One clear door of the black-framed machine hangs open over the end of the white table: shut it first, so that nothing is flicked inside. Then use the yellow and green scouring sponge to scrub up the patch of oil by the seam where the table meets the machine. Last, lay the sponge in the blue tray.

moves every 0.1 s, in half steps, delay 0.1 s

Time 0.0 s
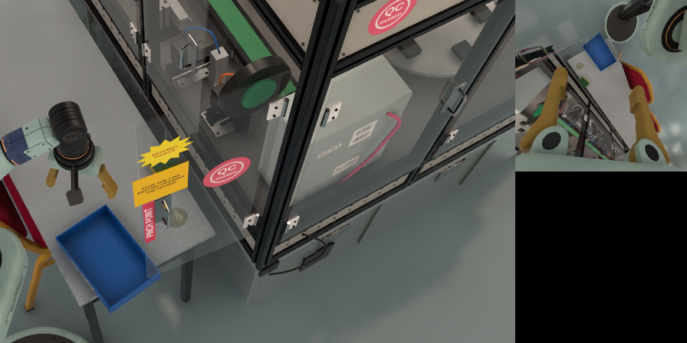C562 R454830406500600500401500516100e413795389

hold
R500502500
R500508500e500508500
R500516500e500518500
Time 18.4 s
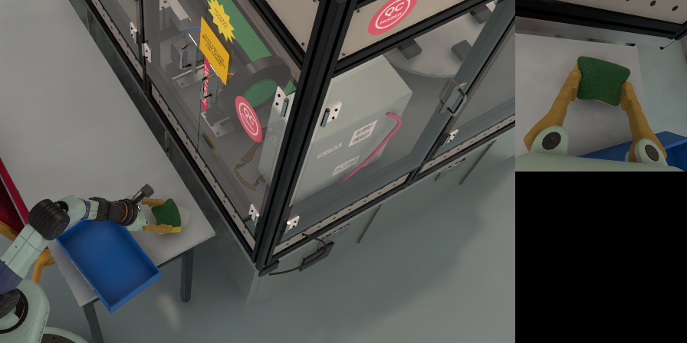C562 R489977457568569525534500406063e427897417

R426448447500522500500
R418472441499526501500
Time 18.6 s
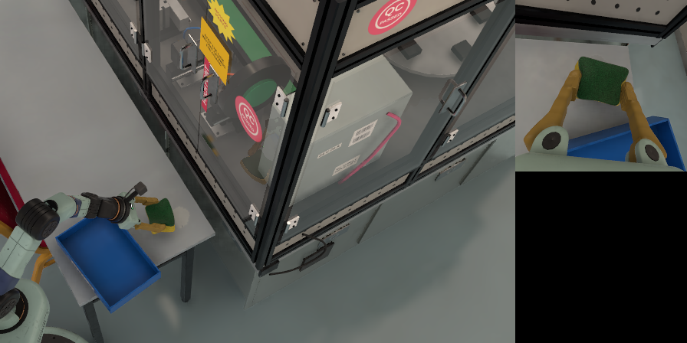C562 R483969454570569521529500404063e422890414

R430488446499524501500
R447494460499518501500
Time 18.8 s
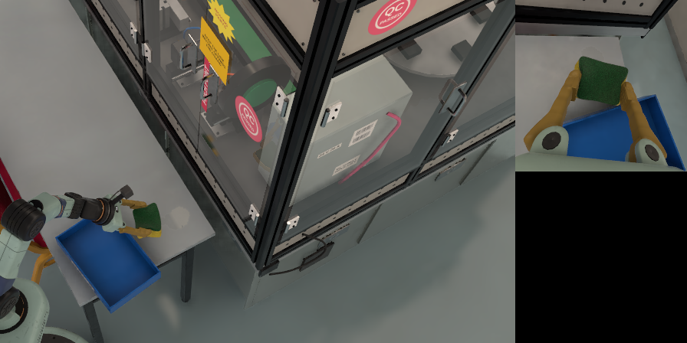C562 R475965448571569515520500402063e416885412

R471498478499512501500
R490500490
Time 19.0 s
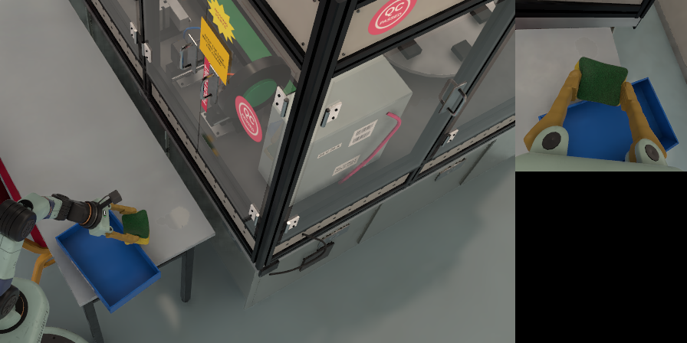C562 R469965443572569511514500401063e412883410

hold
hold
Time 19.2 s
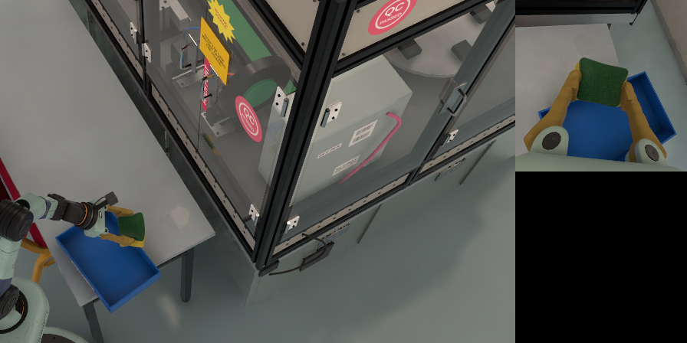C562 R468964442572569509512500401063e412883410

hold
R479500485500506500500
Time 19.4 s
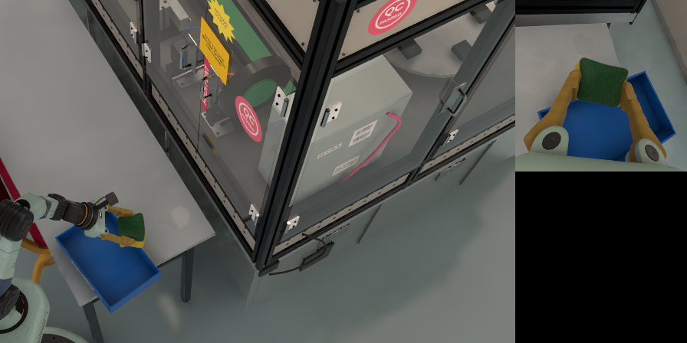C562 R468965442572569508512500401063e412883410

R454502470500514500500
R438508457500518500500
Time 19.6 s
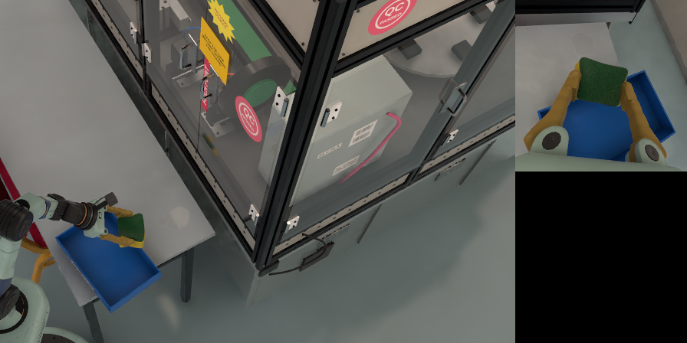C562 R466965441572569507510500401063e411883410

R438518454500518500500
R454528464500514500500
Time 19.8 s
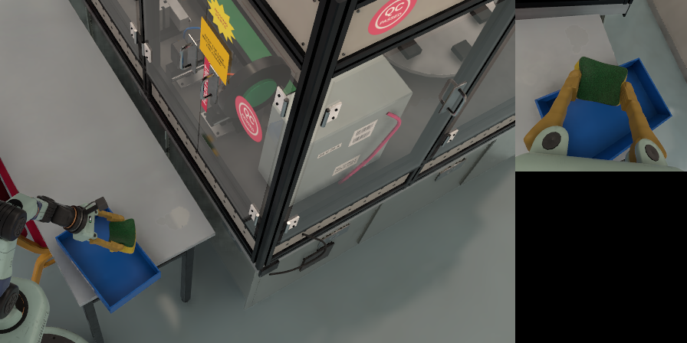C562 R460965437572569503504500400063e408882409

R473538479499510501500
R487544490
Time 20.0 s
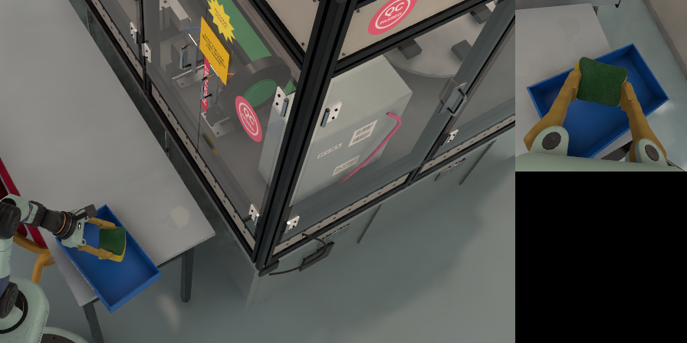C562 R455968433573569500499501400063e406882411

R496546496500502500500
R499544499
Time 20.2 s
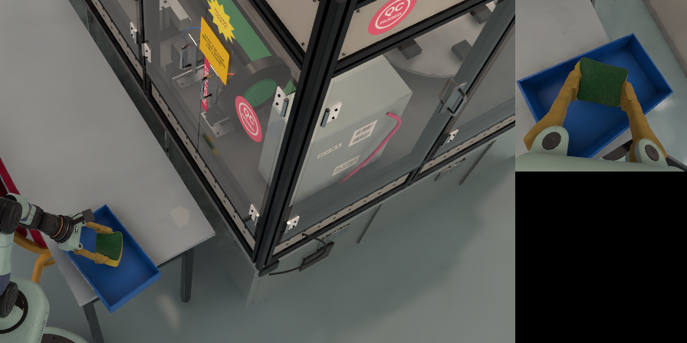C562 R453972432572569498497500400063e406884414

R500540500
R500524500
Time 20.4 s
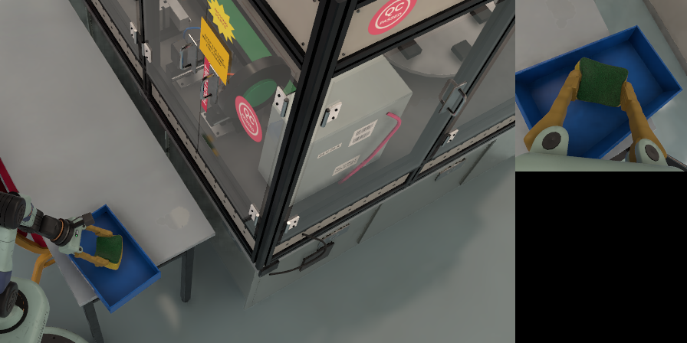C562 R453977431573568498496500400063e407888419

hold
hold
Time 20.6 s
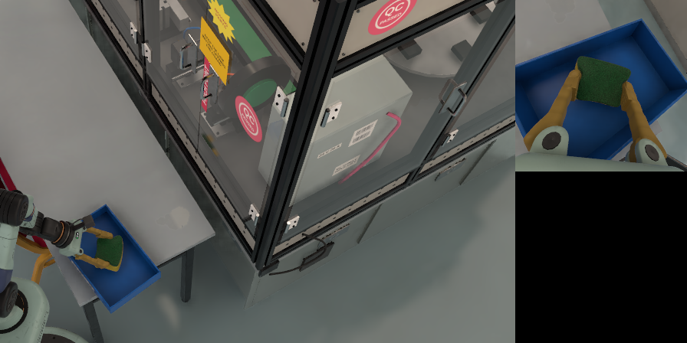C562 R453980431573568498496500400063e407890421

R500502500
hold
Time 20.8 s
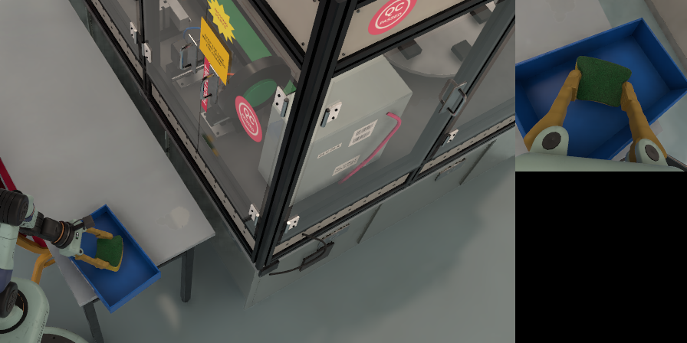C562 R453980431573569498497500400063e407890421

R500502500499500501537
hold
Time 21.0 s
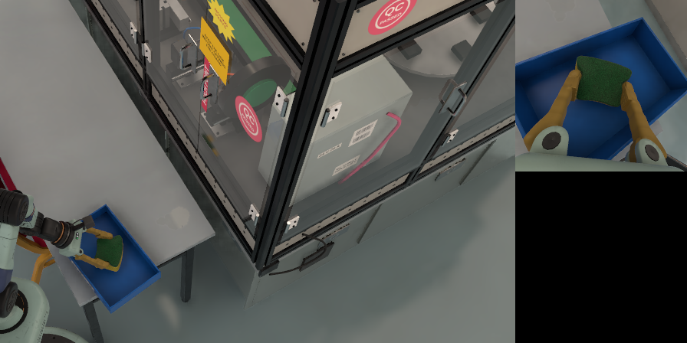C562 R453980431573569498496500400063e407890421

hold
hold
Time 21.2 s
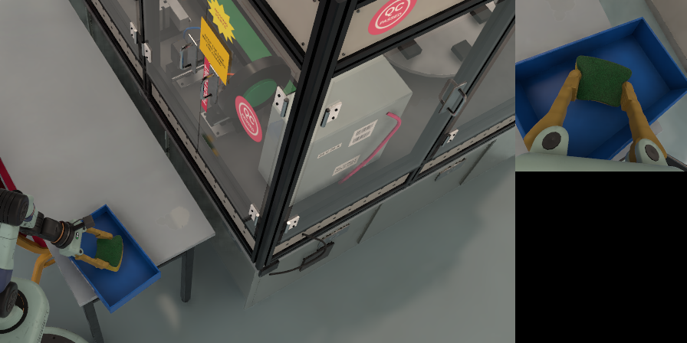C562 R453980431572569497496500400063e407890421

hold
hold
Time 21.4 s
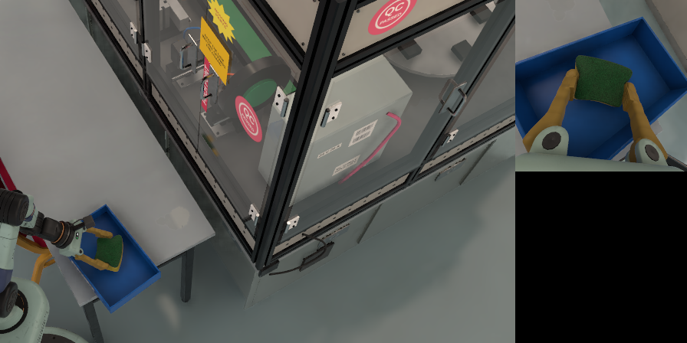C562 R453980431572569497496500400080e407890421

hold
hold
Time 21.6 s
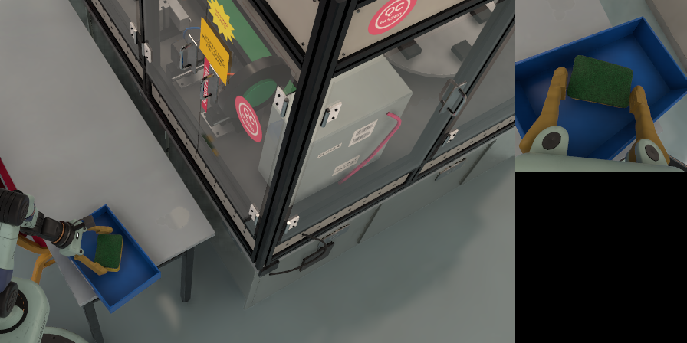C562 R453980431572569497496500400100e407890421

R494484500
R486458500
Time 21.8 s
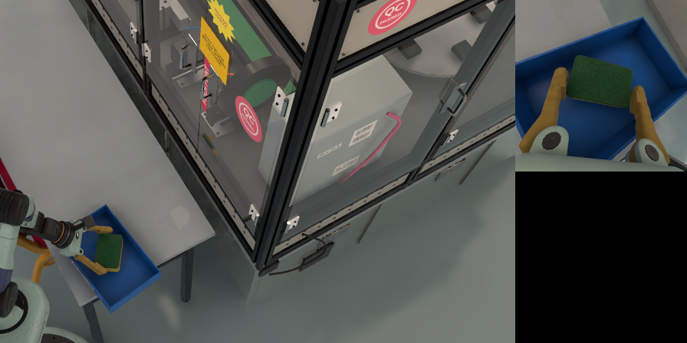C562 R453980431572569497496500400100e407890421

R479430496
R479410490
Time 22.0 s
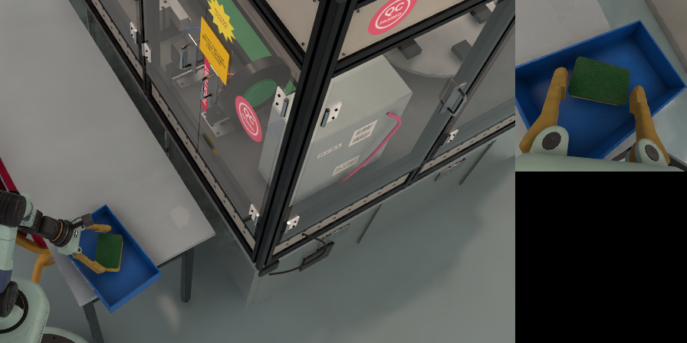C562 R452976432572569497496500400100e406887418

R483414486
R488430486
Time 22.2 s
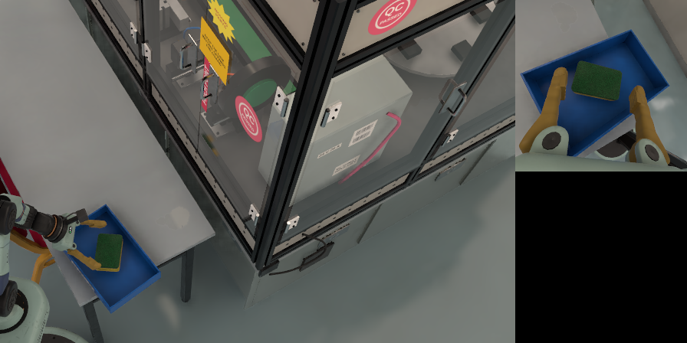C562 R449967431572569498497500400100e403881410

R494456489
R499480496
